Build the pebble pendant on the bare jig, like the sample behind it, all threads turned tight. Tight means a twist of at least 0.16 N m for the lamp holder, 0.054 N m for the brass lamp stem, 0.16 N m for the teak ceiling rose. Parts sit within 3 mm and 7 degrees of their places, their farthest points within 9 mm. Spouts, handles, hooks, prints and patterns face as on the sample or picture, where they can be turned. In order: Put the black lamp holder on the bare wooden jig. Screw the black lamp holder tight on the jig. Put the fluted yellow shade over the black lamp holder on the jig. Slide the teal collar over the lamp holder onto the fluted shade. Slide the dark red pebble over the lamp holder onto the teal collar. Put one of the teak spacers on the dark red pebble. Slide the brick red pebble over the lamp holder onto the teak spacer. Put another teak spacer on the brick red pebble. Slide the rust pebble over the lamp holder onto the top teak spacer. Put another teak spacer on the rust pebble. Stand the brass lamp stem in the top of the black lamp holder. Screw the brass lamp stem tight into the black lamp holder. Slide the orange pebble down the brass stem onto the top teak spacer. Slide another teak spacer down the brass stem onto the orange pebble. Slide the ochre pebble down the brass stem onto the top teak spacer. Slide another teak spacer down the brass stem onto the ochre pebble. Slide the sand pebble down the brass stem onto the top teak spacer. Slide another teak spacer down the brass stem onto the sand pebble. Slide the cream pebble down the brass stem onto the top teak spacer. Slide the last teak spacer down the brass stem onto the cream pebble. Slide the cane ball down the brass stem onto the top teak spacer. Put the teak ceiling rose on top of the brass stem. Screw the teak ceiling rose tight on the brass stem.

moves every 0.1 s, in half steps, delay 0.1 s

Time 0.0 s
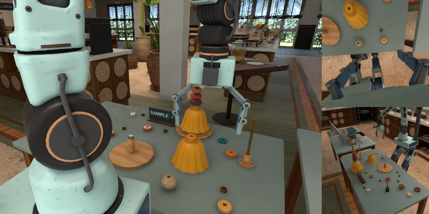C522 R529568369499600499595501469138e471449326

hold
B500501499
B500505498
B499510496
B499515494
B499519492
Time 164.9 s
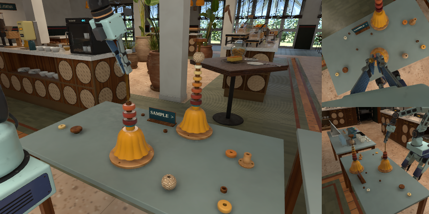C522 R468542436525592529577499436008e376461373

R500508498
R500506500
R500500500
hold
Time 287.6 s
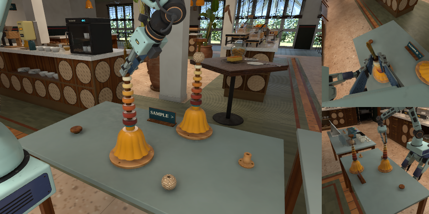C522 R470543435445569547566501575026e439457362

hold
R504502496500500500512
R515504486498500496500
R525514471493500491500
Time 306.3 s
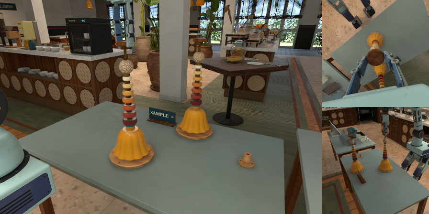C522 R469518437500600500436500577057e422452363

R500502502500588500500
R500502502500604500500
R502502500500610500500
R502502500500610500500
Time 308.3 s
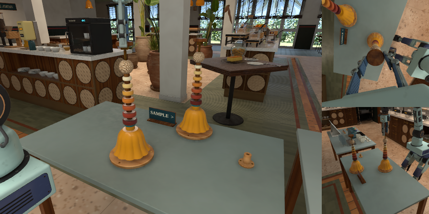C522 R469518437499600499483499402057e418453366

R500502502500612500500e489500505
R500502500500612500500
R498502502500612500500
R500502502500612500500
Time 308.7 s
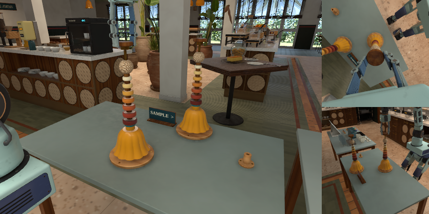C522 R469518437499600499415499447057e416453367

R500502502500612500500
R500502502500608498500
R500502502500596498500
R500502502500576500500
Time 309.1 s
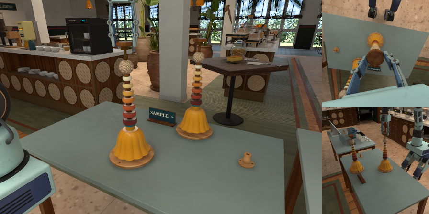C522 R469518437500600499403500525057e415453368

R500498502500544500500
R500496502
R502494502
hold
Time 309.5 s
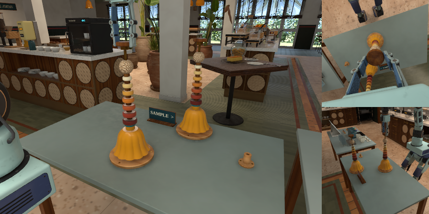C522 R469518437499600499414500551057e415453368

hold
R500500500500500500500
hold
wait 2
R500500500500500500510
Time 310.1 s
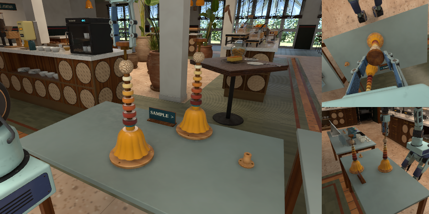C522 R469518437499600499414500551057e415453368

R500500500500500500509
hold
R500500500
R500500500500488500507
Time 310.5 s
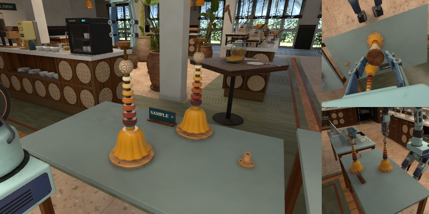C522 R469518437499600499414500551067e415453368

R500498500500460500500
R502496500500432500500
R500496502500410500500
R500498502502396500500
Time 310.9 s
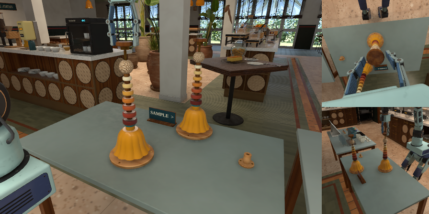C522 R469518437499600499401500517074e416453368

R500500500502392500500
R500500498500390500500
R500500500500392500500
R500502500500390500500
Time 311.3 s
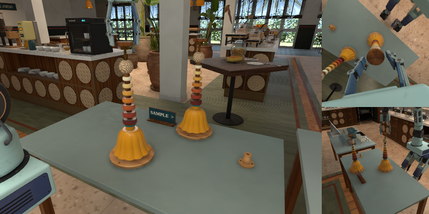C522 R469518437499600499420499441074e417452366

R500502500500390500500
R500500500500390500500
R500500500500392500500
R500500500500392500500
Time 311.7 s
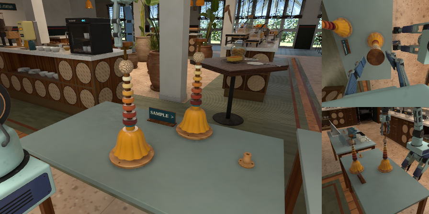C522 R469518437499600499489499401074e418452366

R500502500500390500500
R500502500500390500500
R500500500500392500500
R500500500500392500500
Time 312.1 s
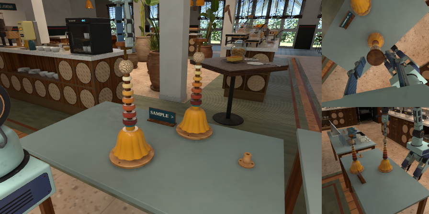C522 R469518437499600499565500424074e419452365

R500500500500392500500
R500500500500392500500
R500500500500390498500
R500502500500392498500
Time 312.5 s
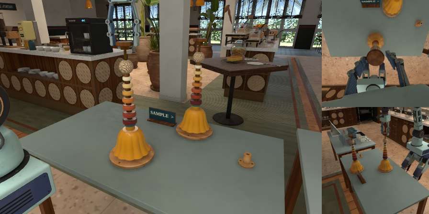C522 R469518437499600499599501486074e420452364

R500502500500390500500
R500500500500392500500
R500500500500390500500
R500500500500390500500
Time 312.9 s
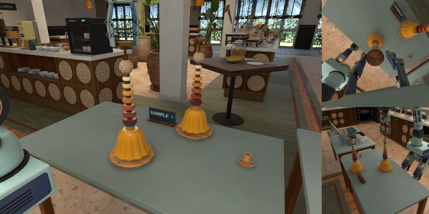C522 R469518437500600499578501562074e421452364

R500500500500390500500
R500500500500398500500
R500500500500412500500
R500502500500436500475
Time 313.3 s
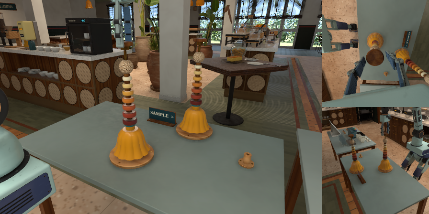C522 R469518437499600499502501600074e422452363

R500502500500466500500
hold
hold
hold
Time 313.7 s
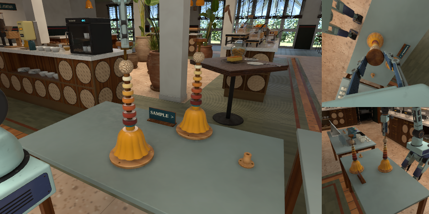C522 R469518437499600499479500598058e422452363

hold
R500500500500512500500
R500500500500540500500
R500500500500570500500
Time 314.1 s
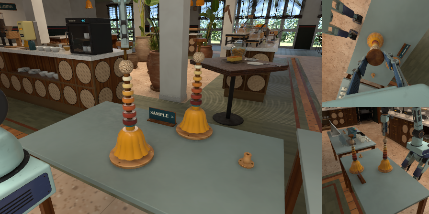C522 R469518437499600499487500599058e422452363

R500500500500594500500
R500500500500608500500
R498500500500612500500
R500500502500614500500
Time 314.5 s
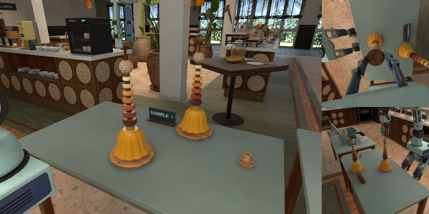C522 R469518437500600499555501583058e421452363

R500500502500614500500
R500500502500612500500
R500500500500614500500
R500500500500614500500
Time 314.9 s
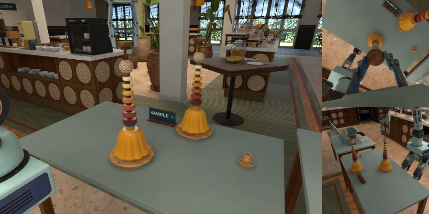C522 R469518437500600499599500514058e420452364

R500500502500614500500
R500500502500612500500
R500500500502612500500e489500505
R500500500502616500500
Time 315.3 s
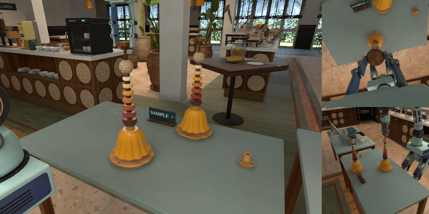C522 R469519437500600499576500435058e419452365

R500500502500616500500
R500500502500614500500
R500500500502612500500
R500500500502614500500
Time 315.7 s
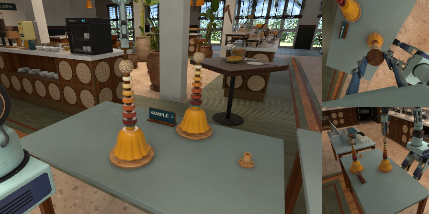C522 R469519437500600499500499400058e418452366

R502500500500614500500
R500500502500614500500
R500500500502616500500
R500500500502606498500
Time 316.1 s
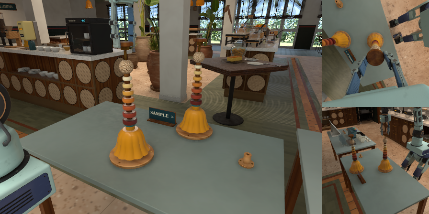C522 R469519437499600499425499434058e417453367

R500500500500594500500
R500500500500566500500
R500500500500534500500
hold
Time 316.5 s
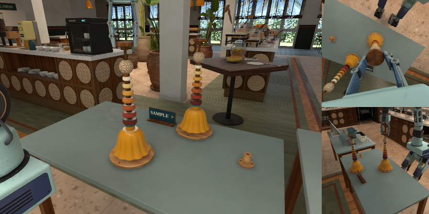C522 R469519437499600499401499488058e416453367

hold
hold
R500500500500500500510
R500500500500500500508
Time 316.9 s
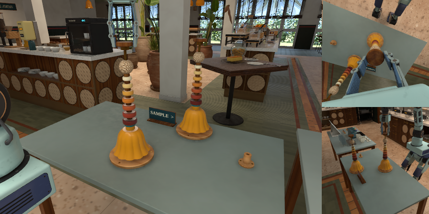C522 R469519437499600499401499490058e416453367

hold
hold
R500500500500488500508
R500500500500460500500
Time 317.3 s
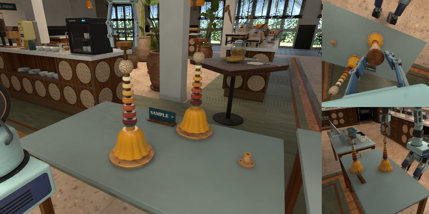C522 R469519437499600499401499489066e416453367

R500500500500430500500
R500500500500406500500
R502498500500392500500
R500500500500386500500
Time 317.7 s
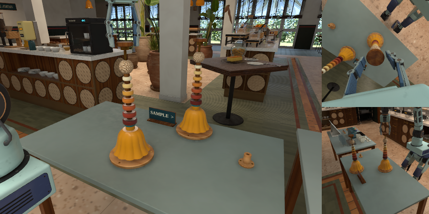C522 R469519437499600499422499438074e417453366

R500500500500384500500
R500500500500386500500
R500500500500388500500
R500500500500386500500
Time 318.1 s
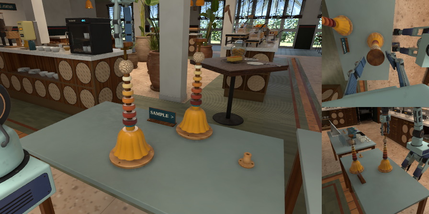C522 R469518437500600499496499400074e418452365

R500500500500386500500
R500500500500388500500
R500500500500386500500
R500500500500386500500
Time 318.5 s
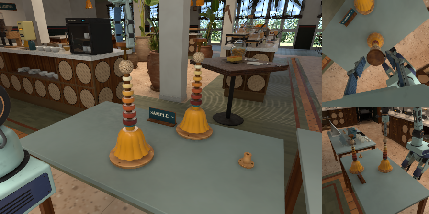C522 R469518437500600499565500424074e419452365

R500500500500386500500
R500500500500388500500
R500500500500386500500
R500500500500384500500
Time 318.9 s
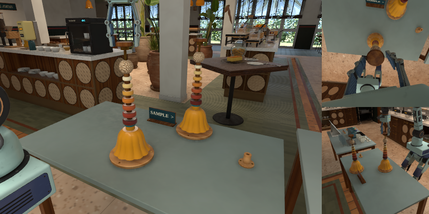C522 R469519437499600500600501509074e420452364

R500500500500386500500
R500500500500386500500
R500500500500388498500
R500500500500386498500
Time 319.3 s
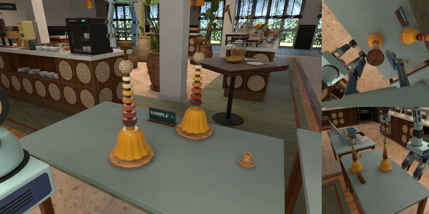C522 R469519437499600499559501581074e421452363

R500500500500392500500
R500500500500408500500
R500500500500432500475
R500500500500466500500
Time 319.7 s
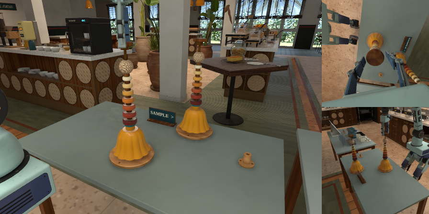C522 R469519437499600499495501600074e422452363

R500500500500490500500
hold
hold
hold
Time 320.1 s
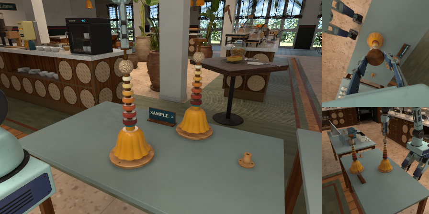C522 R469519437500600499480500598057e422452363

R500500500500512500500
R500500500500540500500
R500500500500570500500
R500500502500594500500
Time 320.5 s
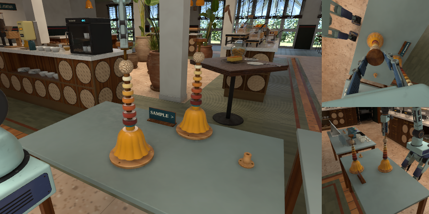C522 R469519437500600499500501600057e422452363

R500500502500606500500
R500500500500614500500
R500500500500614500500
R500500500500616500500
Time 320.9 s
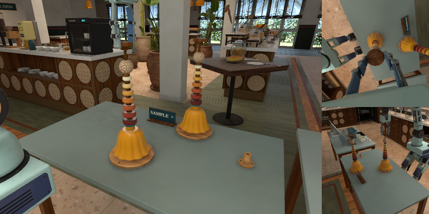C522 R469519437500600499572501570057e421452363

R500500500500614500500
R500500500500612500500
R500500502500614500500
R500500502500614500500e489500507
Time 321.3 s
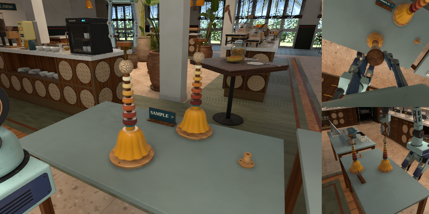C522 R469519437500600499600500492057e420452364

R500500500502614500500
R500500500502614500500
R500500502500614500500
R500500502500614500500
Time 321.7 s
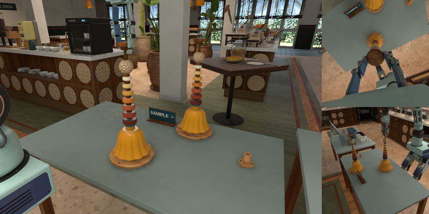C522 R469519437500600499559499420057e419452365

R500500500502612500500
R500500500502614500500
R500500502500614500500
R500500502500614500500
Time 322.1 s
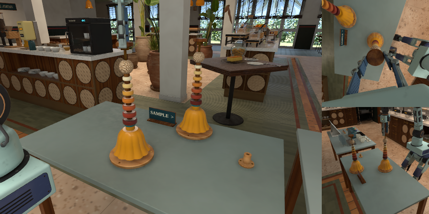C522 R469519437499600499479499402057e418452366

R500500500502616500500
R500500500502612500500
R500500500500608500500
R500500500500592500500
